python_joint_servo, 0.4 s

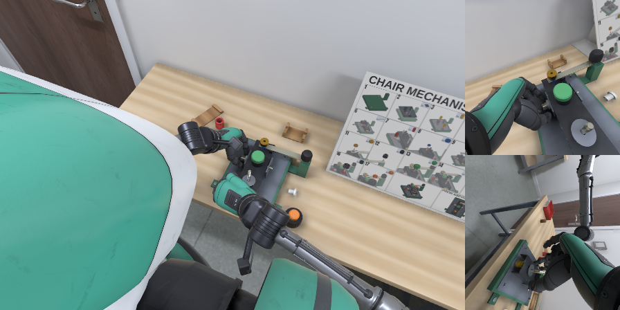R joints 31 55 -76 131 13 -40 -14, 331 -29 945, 61 1 -79, 0 100 0, 56, tips 15 -1 124, 15 96 125, 6 43 74, -10 40 66, -21 39 60. L joints 23 27 -51 94 16 -50 61, 474 21 869, -1 -38 -93, -100 -1 1, 16, tips 15 -26 124, 16 -70 125, 6 -44 65, -10 -42 59, -22 -41 53. Torso joints 397. Base. Camera 9 -166 1664, 49 23 -84, 41 -91 -1
right.servo_j([0.544, 0.952, -1.326, 2.288, 0.225, -0.693, -0.244])
right.gripper.move(0.056)
right.move_thumb(0.015, -0.001, 0.124)
right.move_index(0.015, 0.096, 0.125)
right.move_middle(0.006, 0.043, 0.074)
right.move_ring(-0.010, 0.040, 0.066)
right.move_little(-0.021, 0.039, 0.060)
left.servo_j([0.395, 0.467, -0.883, 1.645, 0.287, -0.872, 1.064])
left.gripper.move(0.016)
left.move_thumb(0.015, -0.026, 0.124)
left.move_index(0.016, -0.070, 0.125)
left.move_middle(0.006, -0.044, 0.065)
left.move_ring(-0.010, -0.042, 0.059)
left.move_little(-0.022, -0.041, 0.053)
torso.move(0.397)
base.move(0.000, 0.000, 0.000)

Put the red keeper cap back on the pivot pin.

right.move_middle(0.007, 0.043, 0.073)
right.move_ring(-0.010, 0.040, 0.065)
right.move_little(-0.022, 0.040, 0.059)
left.servo_j([0.399, 0.481, -0.873, 1.680, 0.301, -0.900, 1.062])
left.gripper.move(0.019)
left.move_thumb(0.015, -0.022, 0.124)
left.move_index(0.015, -0.070, 0.125)
left.move_middle(0.006, -0.043, 0.072)
left.move_ring(-0.010, -0.041, 0.064)
left.move_little(-0.021, -0.039, 0.059)
